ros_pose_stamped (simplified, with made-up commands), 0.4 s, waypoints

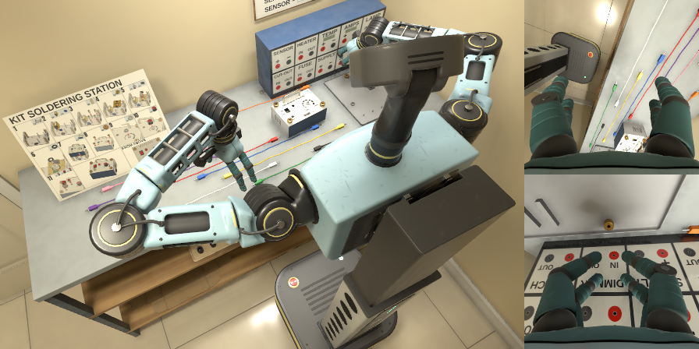R 634 -366 97, 54 -4 -84, 6 100 -1, 25, tips 18 -21 131, 19 21 131, -19 21 131, -19 -21 131. L 298 244 216, 0 0 -100, 94 35 1, 112, tips 19 66 131, 19 -66 131, -19 -66 131, -19 66 131. Base. Camera -211 353 963, 51 -20 -84, -43 -90 -5
right_pose: {position: {x: 0.6345, y: -0.3662, z: 0.0975}, orientation: {x: 0.028, y: 0.959, z: -0.011, w: 0.283}}
right_gripper: {position: 0.0253}
right_thumb: {thumb_x: 0.0181, thumb_y: -0.0205, thumb_z: 0.1306}
right_index: {index_x: 0.0186, index_y: 0.0210, index_z: 0.1310}
right_middle: {middle_x: -0.0186, middle_y: 0.0210, middle_z: 0.1308}
right_ring: {ring_x: -0.0186, ring_y: -0.0211, ring_z: 0.1312}
left_pose: {position: {x: 0.2980, y: 0.2440, z: 0.2162}, orientation: {x: 0.571, y: 0.821, z: 0.003, w: 0.001}}
left_gripper: {position: 0.1117}
left_thumb: {thumb_x: 0.0186, thumb_y: 0.0661, thumb_z: 0.1311}
left_index: {index_x: 0.0186, index_y: -0.0661, index_z: 0.1310}
left_middle: {middle_x: -0.0186, middle_y: -0.0661, middle_z: 0.1310}
left_ring: {ring_x: -0.0186, ring_y: 0.0661, ring_z: 0.1310}
base: {forward: 0.0000, left: 0.0000, turn_left: 0.000}

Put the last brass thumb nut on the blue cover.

right_pose: {position: {x: 0.6395, y: -0.3700, z: 0.0309}, orientation: {x: -0.018, y: 0.956, z: 0.007, w: 0.293}}
right_gripper: {position: 0.0248}
right_index: {index_x: 0.0186, index_y: 0.0206, index_z: 0.1309}
right_ring: {ring_x: -0.0186, ring_y: -0.0216, ring_z: 0.1311}
left_pose: {position: {x: 0.2980, y: 0.2440, z: 0.2160}, orientation: {x: 0.571, y: 0.821, z: 0.002, w: 0.001}}
base: {forward: 0.0000, left: 0.0001, turn_left: 0.000}
